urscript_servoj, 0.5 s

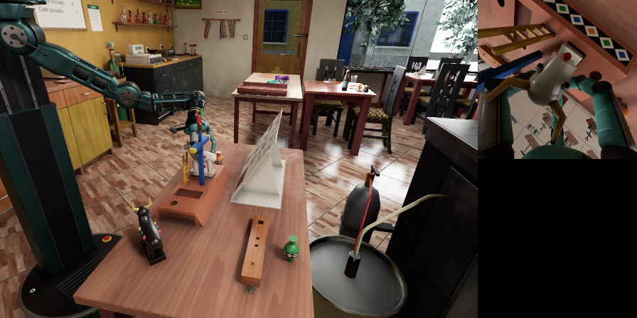R joints -47 49 40 -63 -105 -60, 561 279 122, 43 -25 -87, -20 91 -36, 42, tips 0 -44 152, 19 11 150, -19 11 152. Torso joints 674. Base. Camera 1115 -469 558, -42 79 -44, 88 48 3
servoj([-0.8289, 0.8615, 0.7056, -1.1046, -1.8343, -1.0455])
rq_move(182)
set_thumb([0.000, -0.044, 0.152])
set_index([0.019, 0.011, 0.150])
set_middle([-0.019, 0.011, 0.152])
set_torso([0.674])
set_base([0.000, 0.000, 0.0000])

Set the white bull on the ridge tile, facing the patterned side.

servoj([-0.8340, 0.8644, 0.6804, -1.0989, -1.8286, -1.0224])
rq_move(208)
set_thumb([-0.001, -0.024, 0.147])
set_index([0.021, 0.002, 0.149])
set_middle([-0.005, -0.007, 0.142])
set_base([0.000, 0.000, 0.0002])
